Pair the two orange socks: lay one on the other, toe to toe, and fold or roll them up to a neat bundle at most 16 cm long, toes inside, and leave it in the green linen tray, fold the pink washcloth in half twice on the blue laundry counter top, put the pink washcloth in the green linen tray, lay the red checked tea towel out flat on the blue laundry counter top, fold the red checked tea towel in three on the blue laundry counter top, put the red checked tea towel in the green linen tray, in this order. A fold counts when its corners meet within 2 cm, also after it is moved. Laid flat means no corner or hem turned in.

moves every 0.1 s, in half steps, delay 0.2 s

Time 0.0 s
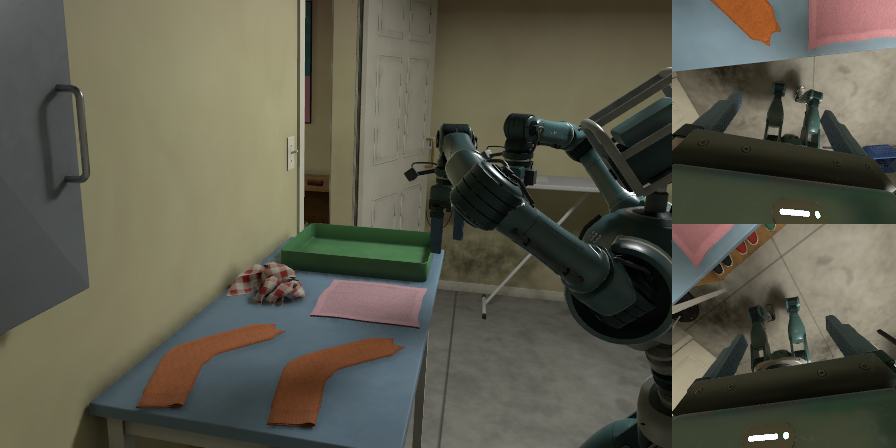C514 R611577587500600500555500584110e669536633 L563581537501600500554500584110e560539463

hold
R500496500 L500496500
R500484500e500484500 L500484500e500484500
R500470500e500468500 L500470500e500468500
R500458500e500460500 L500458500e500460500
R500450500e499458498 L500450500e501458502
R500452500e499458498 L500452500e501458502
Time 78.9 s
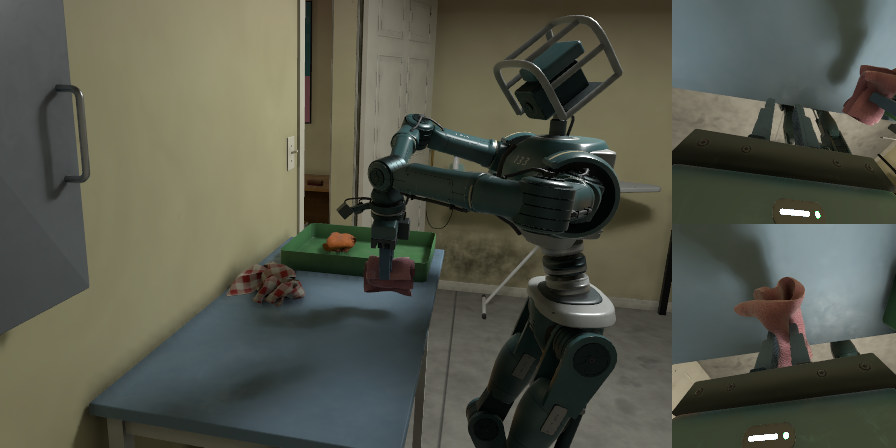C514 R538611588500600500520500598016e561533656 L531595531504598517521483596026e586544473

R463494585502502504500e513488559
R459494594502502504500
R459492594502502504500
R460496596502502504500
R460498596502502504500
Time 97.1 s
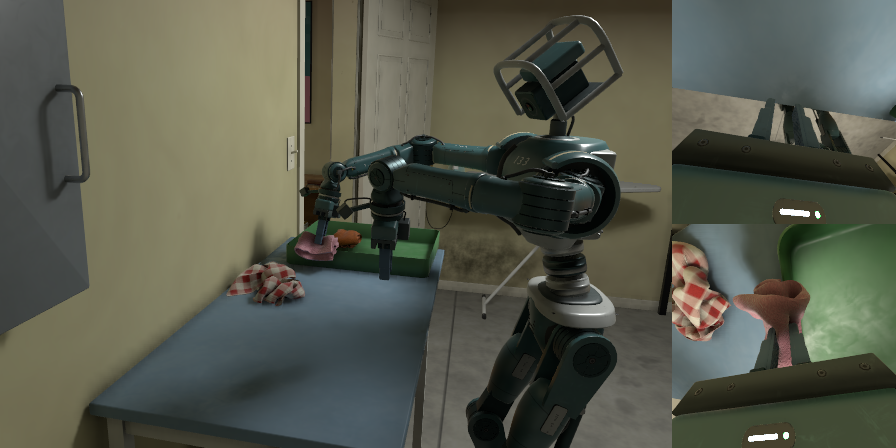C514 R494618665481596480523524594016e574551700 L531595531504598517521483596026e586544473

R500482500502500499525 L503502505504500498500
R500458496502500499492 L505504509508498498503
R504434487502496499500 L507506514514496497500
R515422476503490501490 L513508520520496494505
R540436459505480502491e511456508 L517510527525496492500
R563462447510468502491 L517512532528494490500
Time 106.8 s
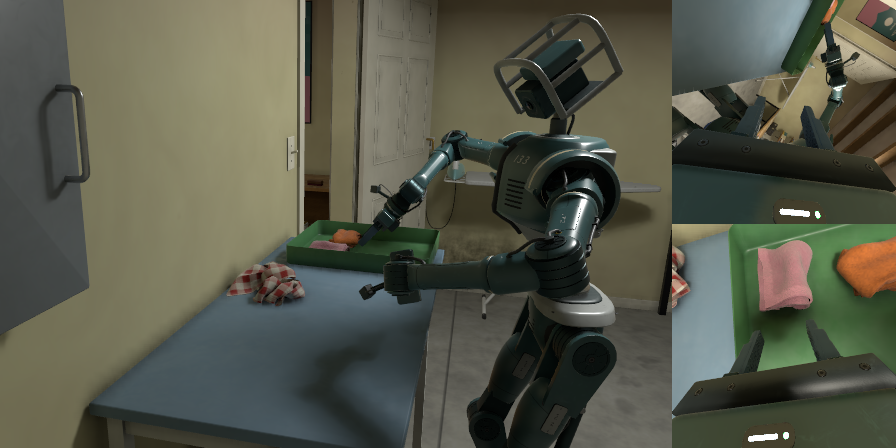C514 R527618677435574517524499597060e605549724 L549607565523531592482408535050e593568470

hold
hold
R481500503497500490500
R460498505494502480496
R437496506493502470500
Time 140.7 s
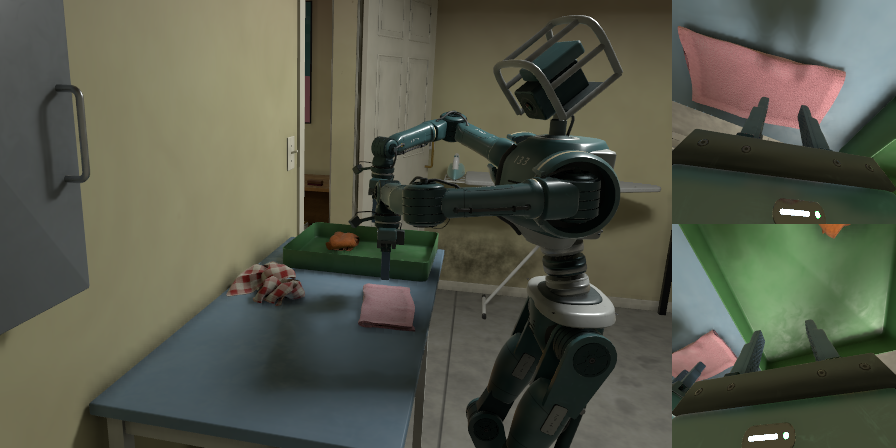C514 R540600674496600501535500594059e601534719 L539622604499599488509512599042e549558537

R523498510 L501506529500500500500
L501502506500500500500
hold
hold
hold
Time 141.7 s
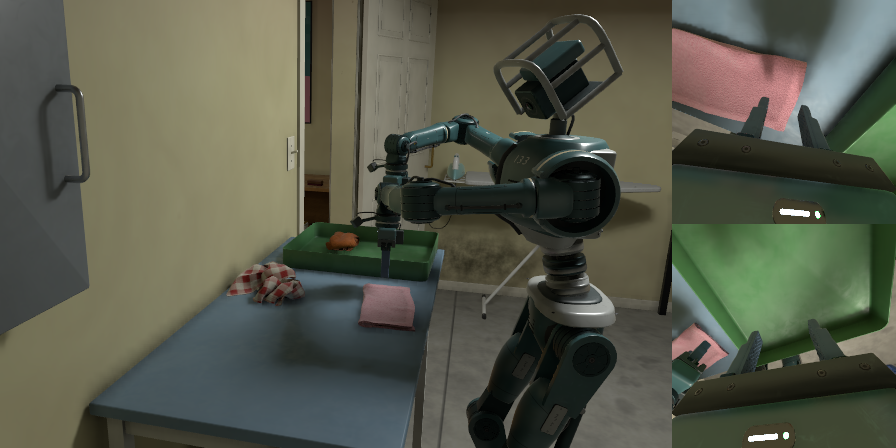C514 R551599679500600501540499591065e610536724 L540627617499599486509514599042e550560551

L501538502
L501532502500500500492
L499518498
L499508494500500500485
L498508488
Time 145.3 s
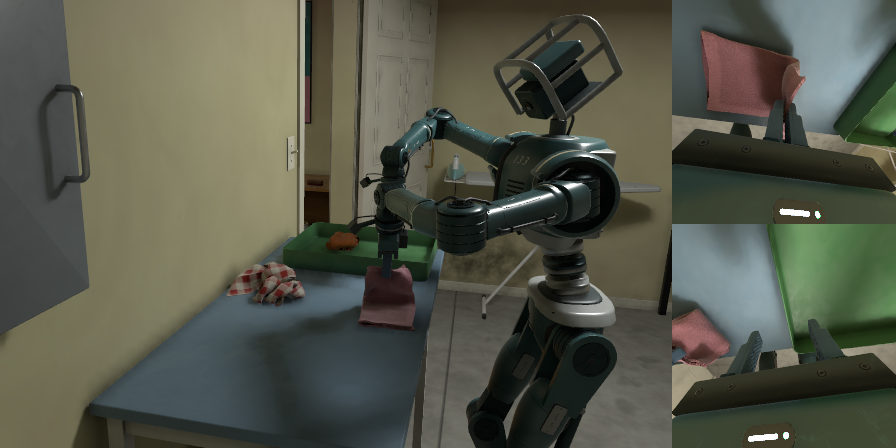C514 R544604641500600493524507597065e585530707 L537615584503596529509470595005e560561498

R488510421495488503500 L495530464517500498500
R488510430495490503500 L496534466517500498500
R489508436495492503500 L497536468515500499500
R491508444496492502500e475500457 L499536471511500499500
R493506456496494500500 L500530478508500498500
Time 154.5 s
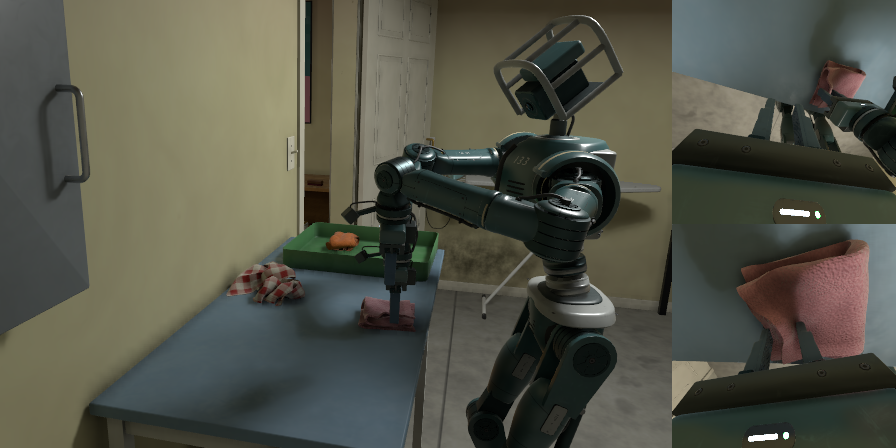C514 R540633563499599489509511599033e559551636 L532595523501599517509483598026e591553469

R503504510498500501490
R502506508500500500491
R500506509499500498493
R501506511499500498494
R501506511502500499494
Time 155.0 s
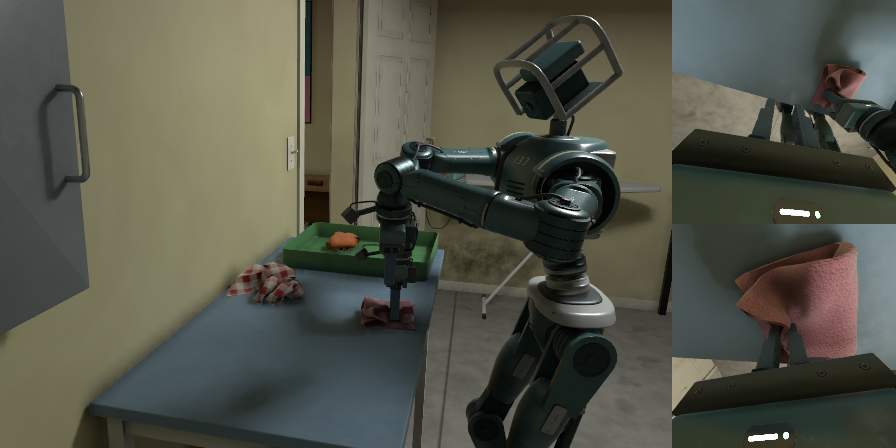C514 R540633565498599486509514599013e559550640 L532595523501599517509483598026e591553469

R501506506502500499495
R502504504502500499495
R501500502506500499500
R502494499511500499500
R501490497511500499500
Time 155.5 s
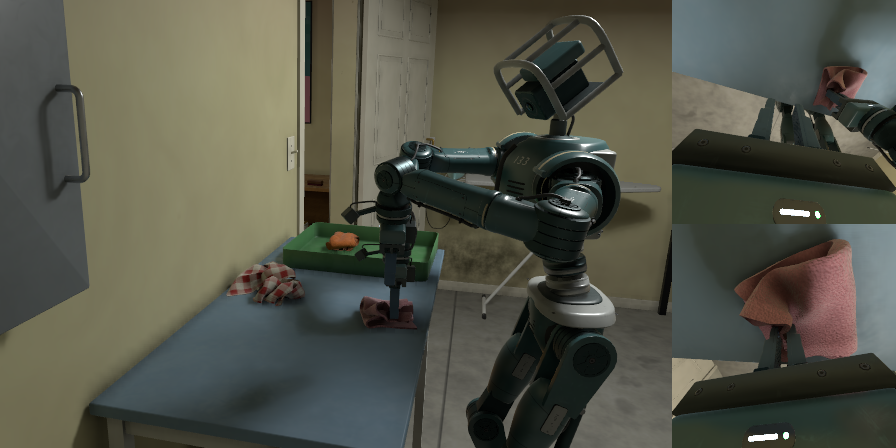C514 R540633567499599486509514599010e558550641 L532595523501599517509483598026e591553469

R501488497511500499500
hold
hold
R500500500
hold
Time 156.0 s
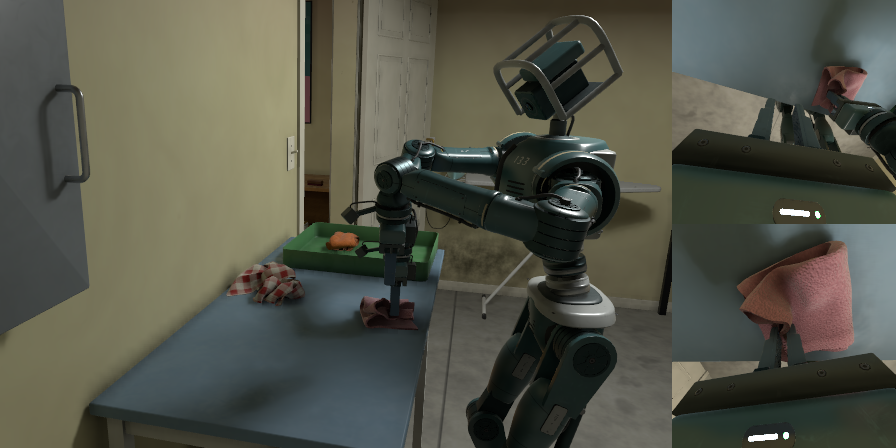C514 R540631566500600494509506599010e559549637 L532595523501599517509483598026e591553469

R500502500
R500508500504500500500
R500512500506500499500
R500514500508500498500
R500514500507500501510
R500510496504500500500
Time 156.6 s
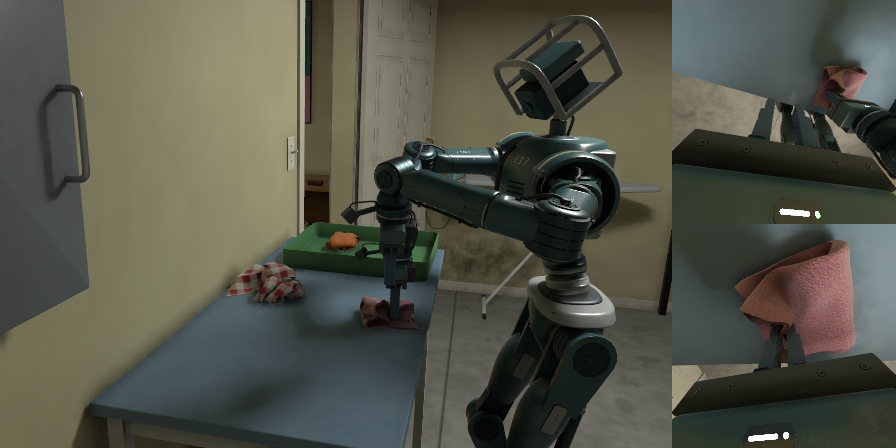C514 R540633566500600497509503600010e560549635 L532595523501599517509483598026e591553469

R499506494
R498506492502500499500
R499506489501500502510
R499504489
R500504491500500500512
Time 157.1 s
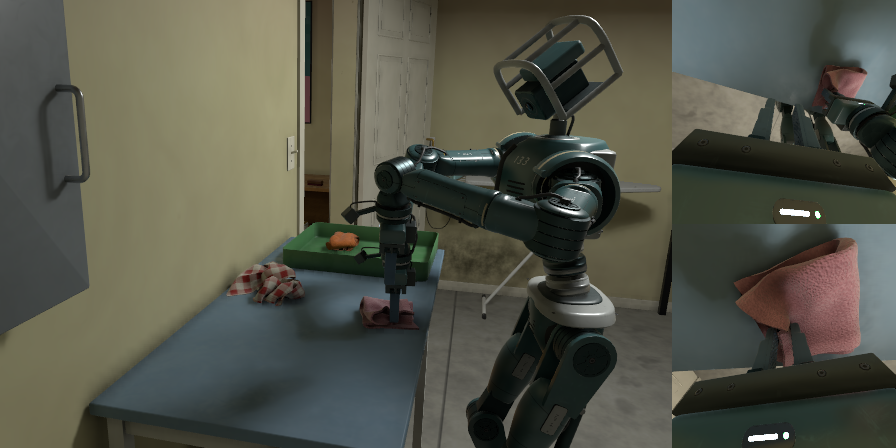C514 R540634565500600501509499600024e561551631 L532595523501599517509483598026e591553469

R499504489
R499506489502500499511
R499504489
R498504492
hold
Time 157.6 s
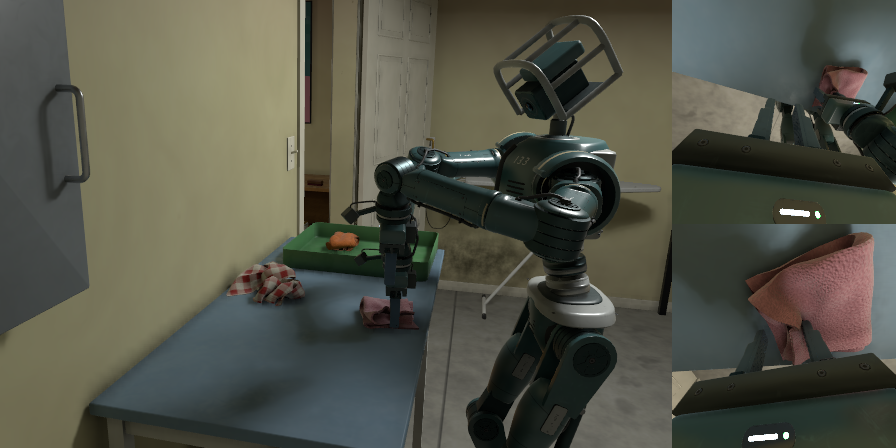C514 R540634562500600502509498600050e562552628 L532595523501599517509483598026e591553469

hold
R501504497
hold
R499504498496500500497
R500500500485500501500
R500496500472500503500
R501496502468500503500
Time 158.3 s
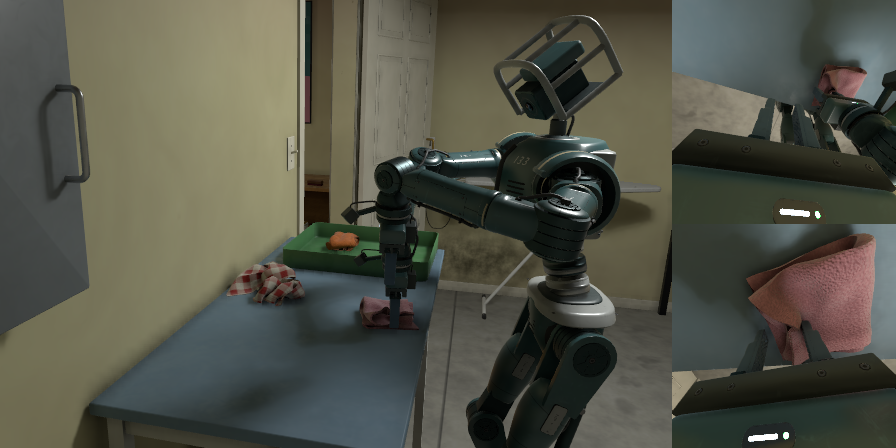C514 R539634561500600500509500600047e562553627 L532595523501599517509483598026e591553469

R502494504469500501490
R502496504478500500500
R501500506489500501490
R502502508496500500500
R501502506497500499490
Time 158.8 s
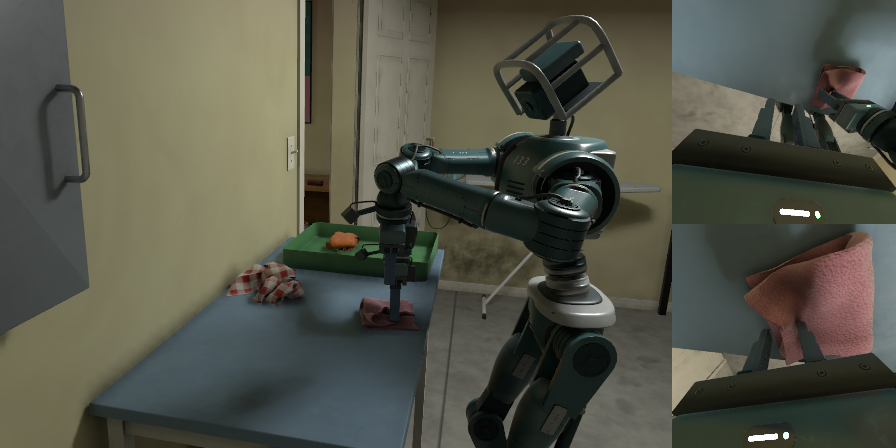C514 R540632562498597478509523597033e558551642 L532595523501599517509483598026e591553469

R499502507500500500500
R501500506504500500490
R502500508506502499500
R501502506506500499494
R499502507506500499494
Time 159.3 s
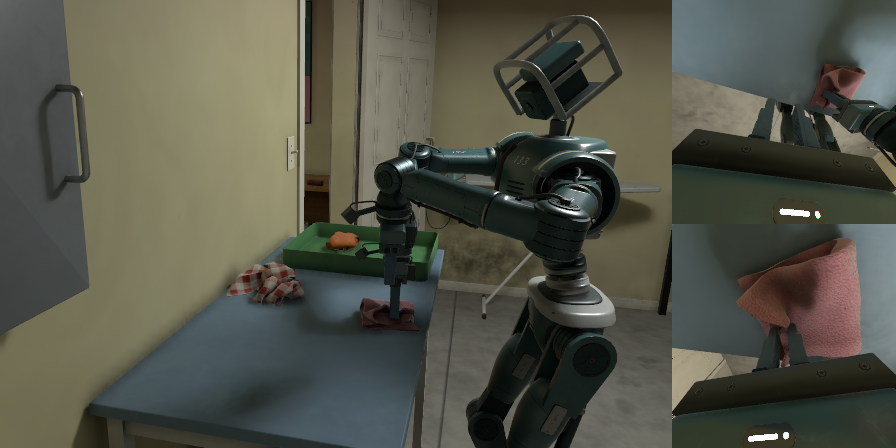C514 R540632564498598479509522597012e558551644 L532595523501599517509483598026e591553469

R499500507504500500495
R500502504503500501495
R499500503503500501495
R500488504508500498500
R500474504512500498500
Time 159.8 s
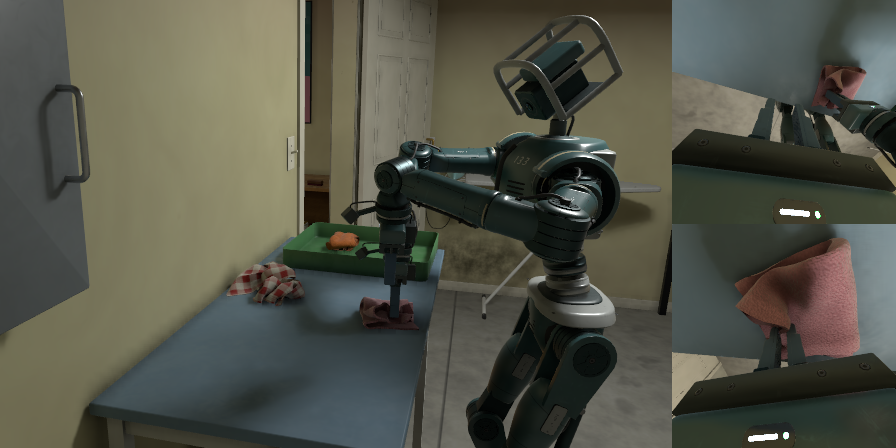C514 R540632566498598482509518598010e558550643 L532595523501599517509483598026e591553469

R500466504515500499500
R501464506517500498500
R501466506515500499500
R500470504513500500500
R501482502
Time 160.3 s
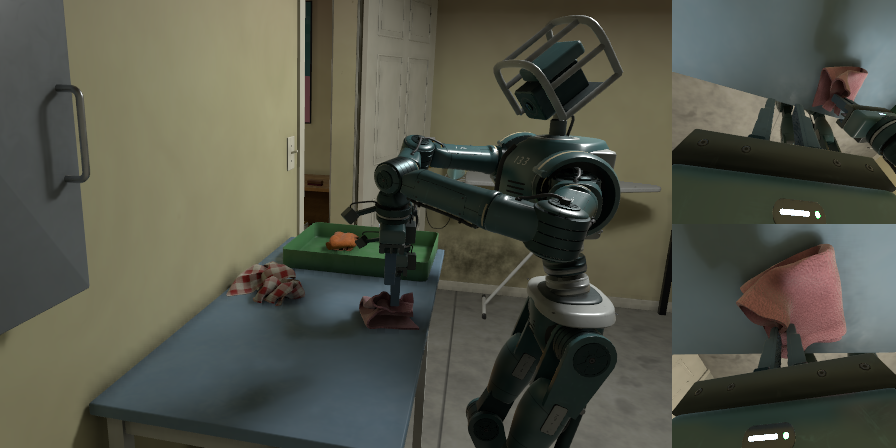C514 R540624567500600495509505599010e559546639 L532595523501599517509483598026e591553469

hold
R500500500502500499500
hold
L500500500
hold
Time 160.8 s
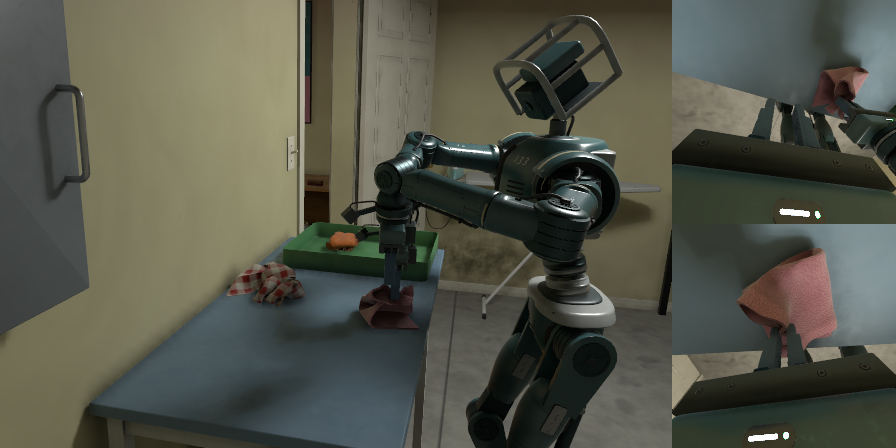C514 R540621568500600500509500600010e560543636 L532595523501599517509483598026e591553469

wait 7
R499506498504500500500
R500512496509500500500
R499514494511500499500
R499514494511500499500
R499514494511500499500
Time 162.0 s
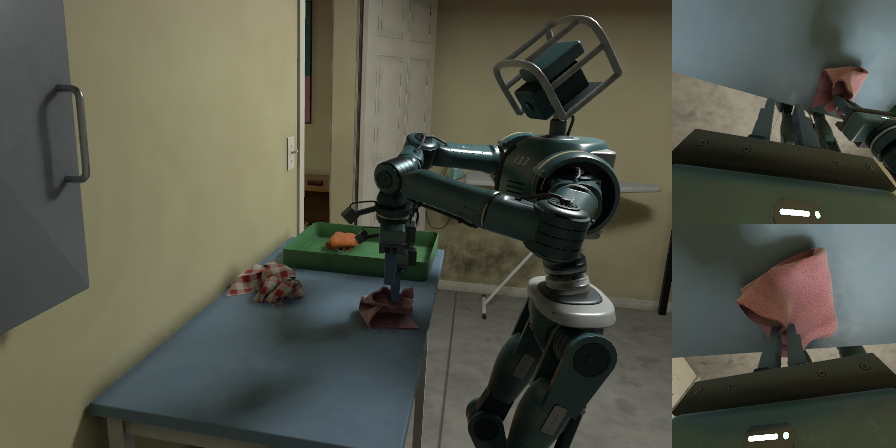C514 R540622567500600503509497600010e560544634 L532595523501599517509483598026e591553469

R499514494509500500510
R500508491507500501508
R498502488503500501516
R499498485
R499498485500500500531
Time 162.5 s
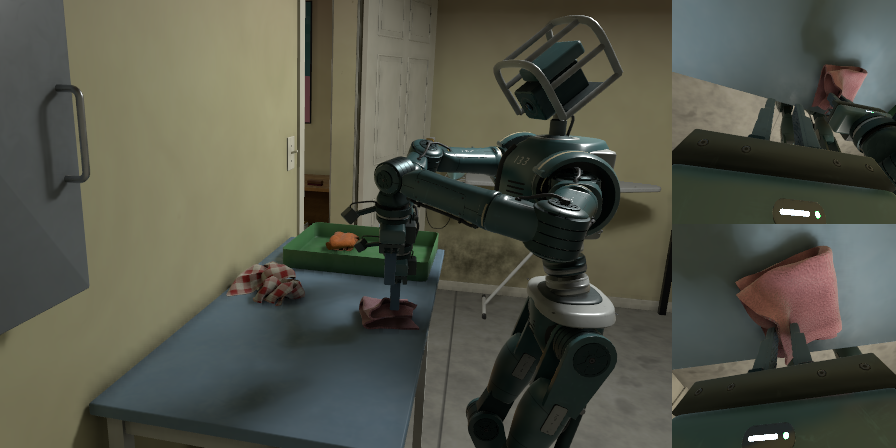C514 R540626565501599512509488599017e563547626 L532595523501599517509483598026e591553469

R498500483e503524489
R499500485e501530493
R500500491e502516499
hold
hold
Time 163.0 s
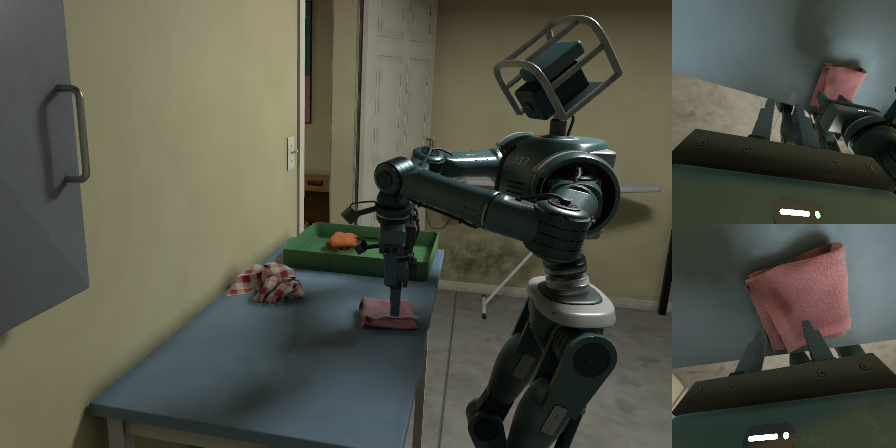C514 R540626561501599512509488599050e564552622 L532595523501599517509483598026e591553469

hold
R498508501494500501493
R497516504489500501486
R498524505487500500500
R499532503487500500500
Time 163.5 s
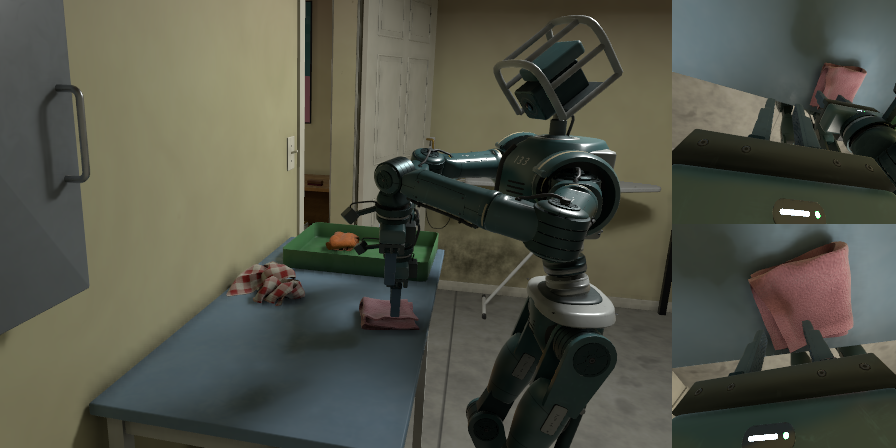C514 R539626561501599510509490599050e563552623 L532595523501598517509483598026e591553469

R498532501
R500528500498500501492
R500516504
R501506506500500500490
R502506508500500500490
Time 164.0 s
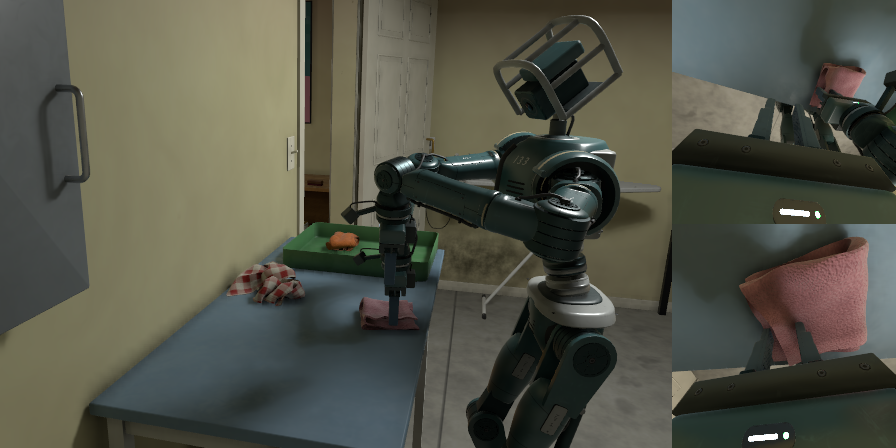C514 R539634561500600502509498600029e562556628 L532595523501599517509483598026e591553469

R502506508500500500490
R500506509
R501506506500500500494
R500506509500500500494
R501506511502500499495
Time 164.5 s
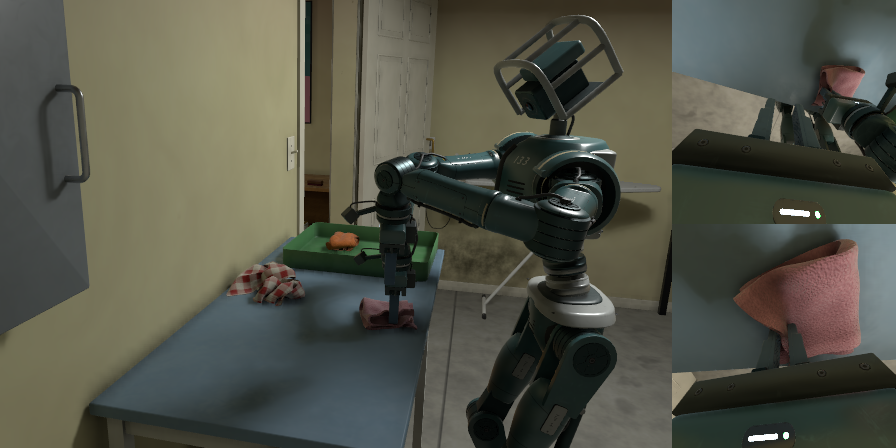C514 R539634563500600502509498600013e561556630 L532595523501599517509483598026e591553469

R501506511502500499495
R501506511502500499495
R500506509
R501504506
R500486509
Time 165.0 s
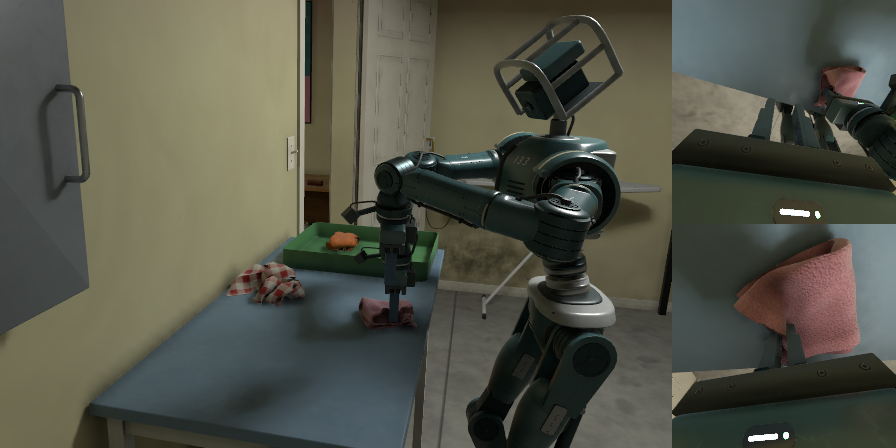C514 R539634565500600502509498600009e560555632 L532595523501599517509483598026e591553469

R501466511
R501454511
R500456509
R500474504
R501492502
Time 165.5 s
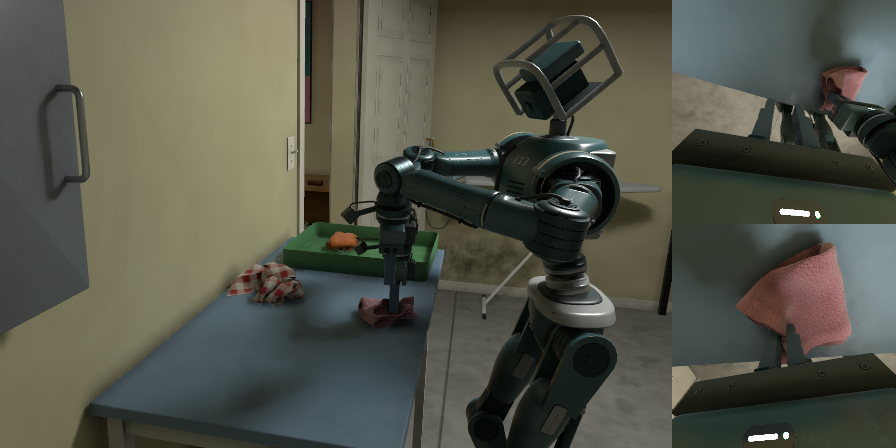C514 R539627567500600502509498600009e560551635 L532595523501599517509483598026e591553469

hold
hold
R500498500500500500508
R500496500500500500510
R500494500500500500504
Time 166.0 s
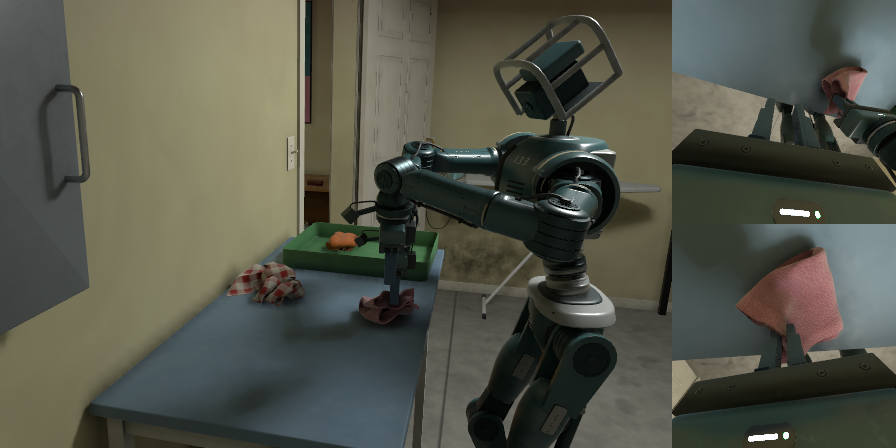C514 R540624567500600502509498600009e560549636 L532595523501599517509483598026e591553469

hold
R500498500
hold
hold
hold
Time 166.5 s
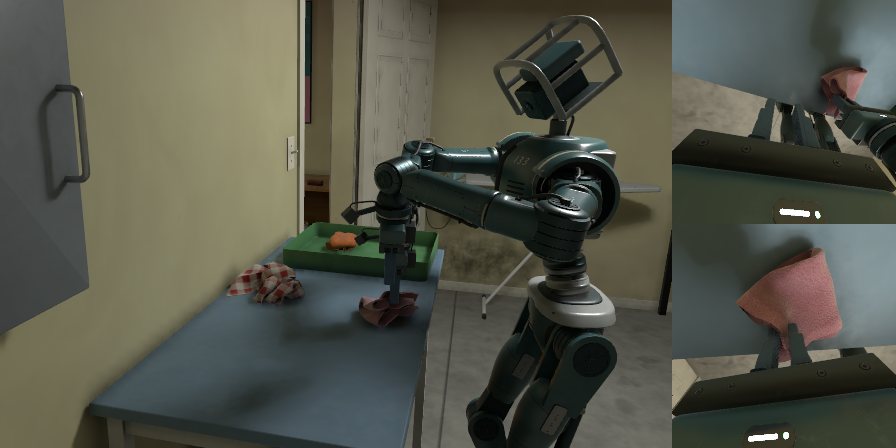C514 R540623567500600502509498600015e559549636 L532595523501599517509483598026e591553469

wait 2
R498510496
R499522494
R501526493
R499524494500500500504
R499514494
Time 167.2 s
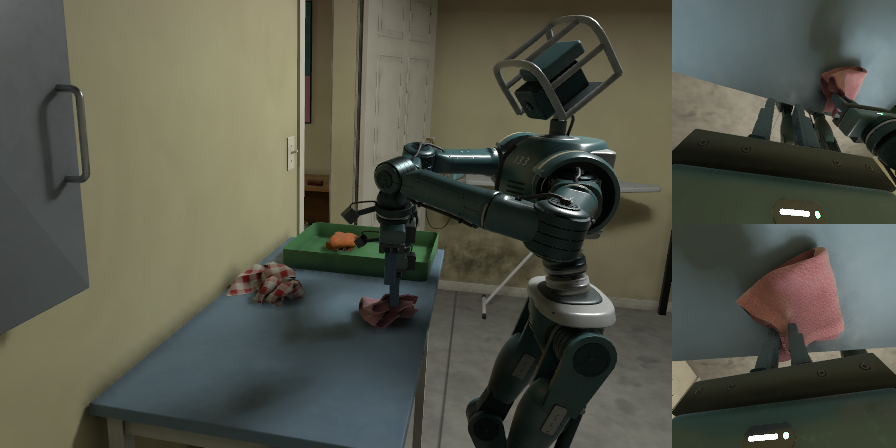C514 R539625567500600502509498600015e560550635 L532595523501599517509483598026e591553469

R500506496500500500506
hold
R499500498
hold
hold
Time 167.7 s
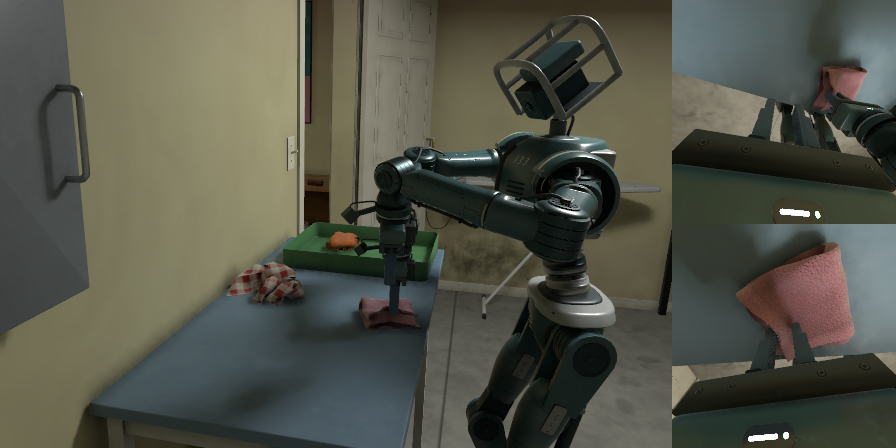C514 R539629565500600502509498600023e560553633 L532595523501599517509483598026e591553469

hold
R500504500485500501500
R500508500470500502500
R501510502465500502500
R501510502468500503492
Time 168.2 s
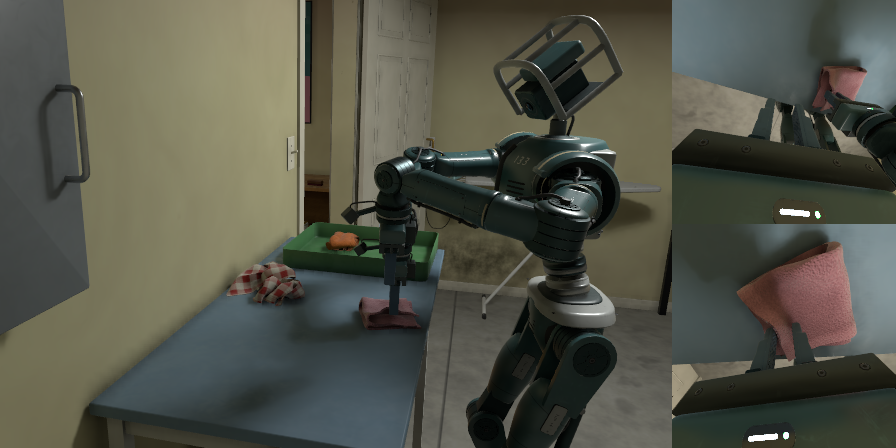C514 R539629565500600498509502600023e559553636 L532595523501598517509483598026e591553469

R501506502
R502502504500500500492
R500502504506500499500
R499504507506500499495
R500504509506500499500
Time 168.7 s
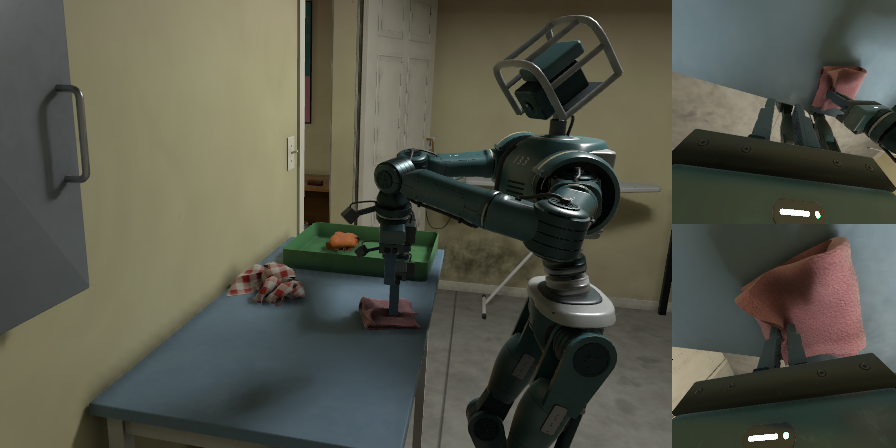C514 R539631566498597478509522597008e558556648 L532595523501599517509483598026e591553469

R501502506506500499500
R500502504
R499498503
R501482506506500499500
R502464512513500500500
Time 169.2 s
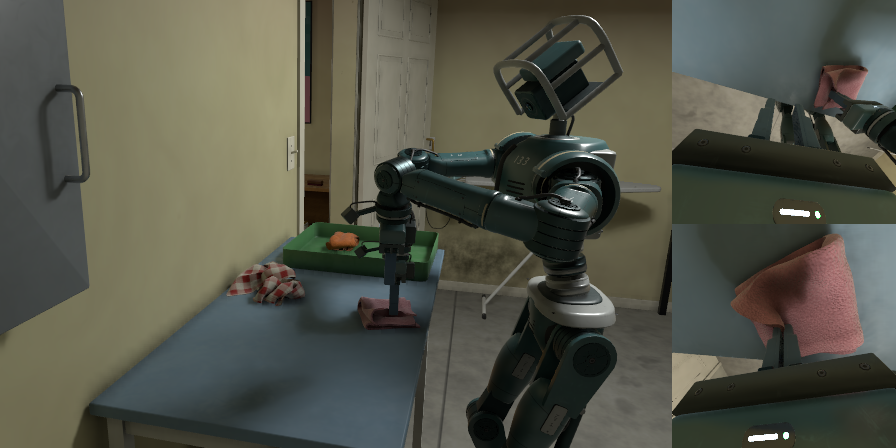C514 R540632567499598483509518598003e558555646 L532595523501599517509483598026e591553469

R503458514513500500500
R502460512512500498500
R500476509
hold
hold
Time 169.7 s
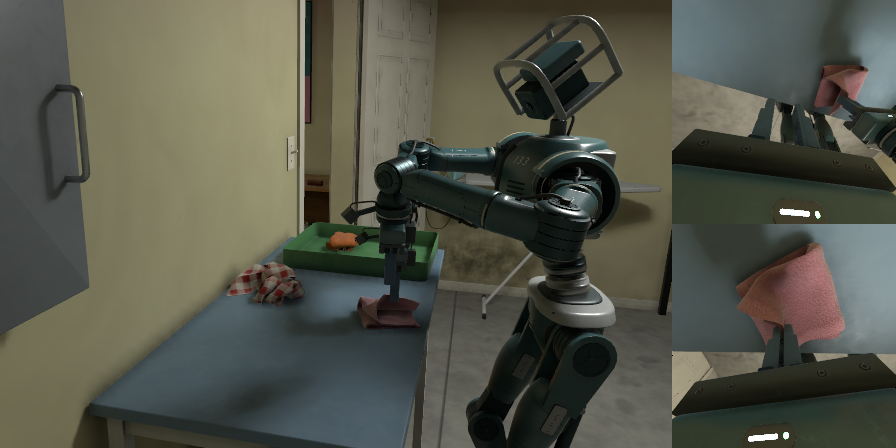C514 R540623570499600492509508599003e558549645 L532595523501599517509483598026e591553469

hold
R497482515498498501500
R495464534496494500500
R494454548491492500500
R494454557491492500500
R491460565488492499500
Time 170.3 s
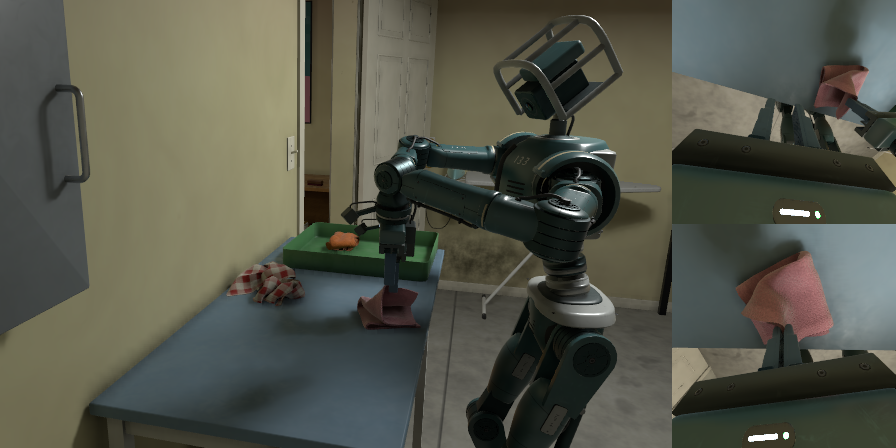C514 R539618574499600491507509599003e558546650 L532595523501598517509483598026e591553469

R491474573488490499500e517492593
R487486579486490498500e523502596
R488500581484490499500e528512592
R487516579484492499500
R487530574484492499500
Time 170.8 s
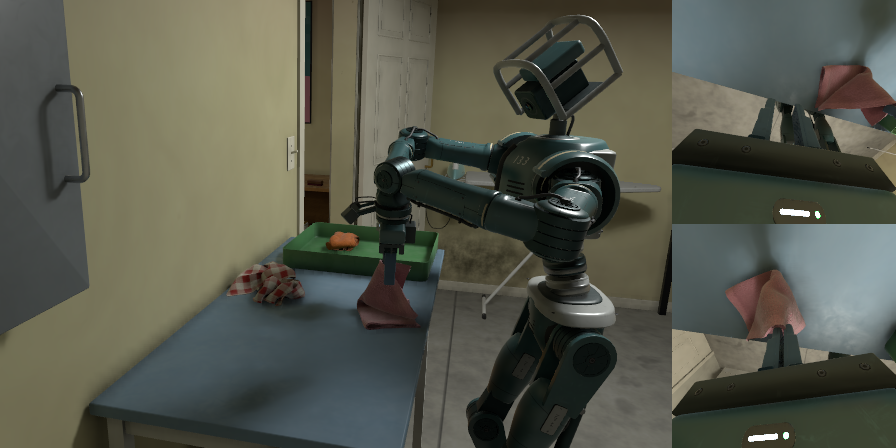C514 R537609593500598479499521598003e562543675 L532595523501598517509483598026e591553469

R490542566483492498500
R490550559484492499500
R492554549487494500500
R495556539488496499500
R495554530491498500500
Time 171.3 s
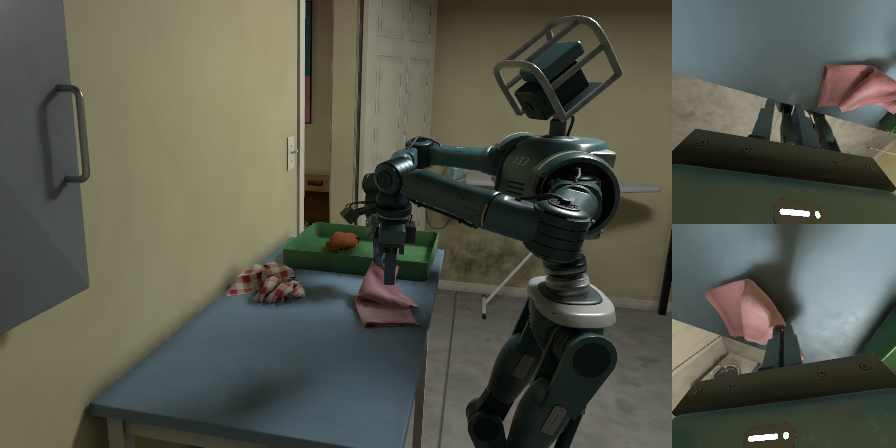C514 R533618613504593464492537593003e571553695 L532595523501598517509483598026e591553469

R496546522493498499500
R498526513
hold
hold
hold
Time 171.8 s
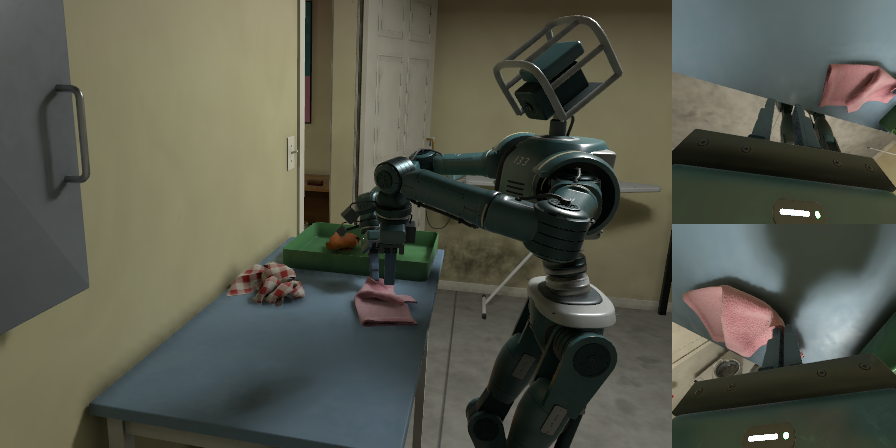C514 R532631621505590456489544589003e575562701 L532595523501599517509483598026e591553469

hold
R502478490499506498500 L500500504504492498500
R501452479501514497500 L502502508510484497503
R500426470503518496500e488452490 L506504511513476495500
R504410464502522495500 L506504515514472493500e511498492
R503404462501528493500 L507504517516468492500
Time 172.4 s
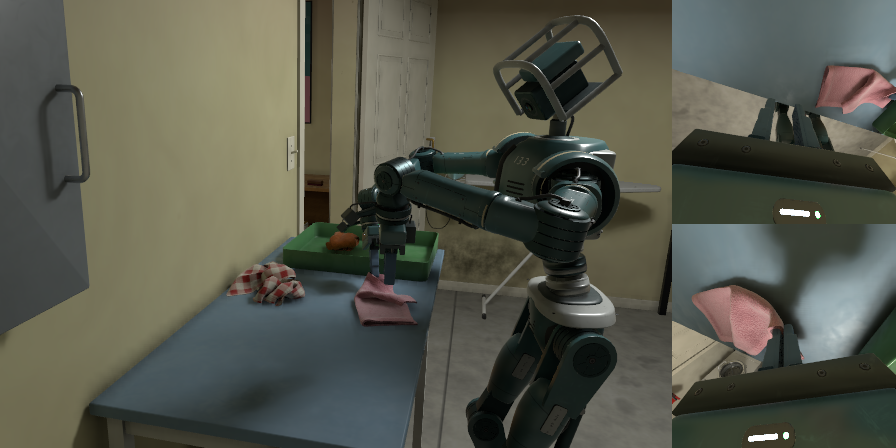C514 R532626619504590457495543590003e575560700 L532595524501598520503479598027e591554469

R502404465500530491500 L506504520518466491503
R502404470502532490500 L508504523522462486500
R501408477502536490500 L508504523523458483500
R502416486500538491500 L508504523524458481500
R500428496500538491500 L508504525526458480503
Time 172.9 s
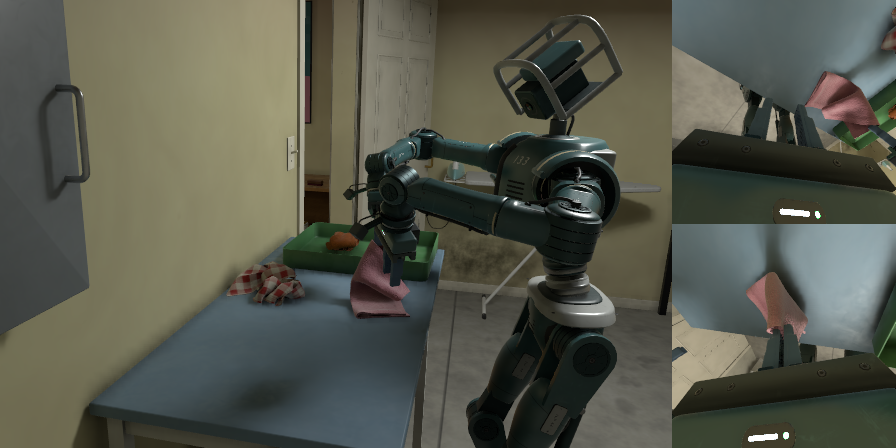C514 R533600609499591458521541589003e572544696 L534596529501593537470465589032e595554467

R499438503500538491500 L508504525525460478500
R498444505500538491500 L508504525524462476500
R498444505498538492500e513460500 L508506525523464475500
R498446505499536494500e515458499 L508506523523466475504
R499446507498536492500 L508506523524466472500
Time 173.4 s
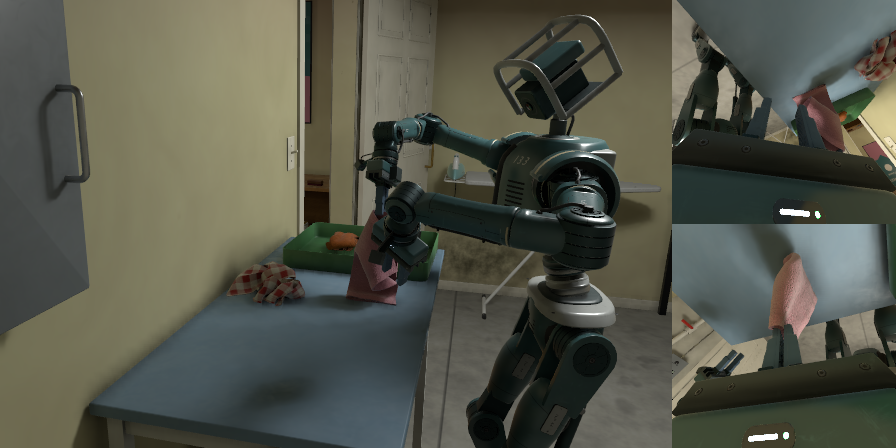C514 R533580608491591460554538575003e574533695 L536597536500582558431458560035e600556465

R499446507496538493500 L508504523525466469500
R498446505496538493500 L508504523525468469500
R498446505496536493500 L508504525524472467504
R498446505495536494500 L508504525523474466500
R498448505495536494500 L508506523523474466500
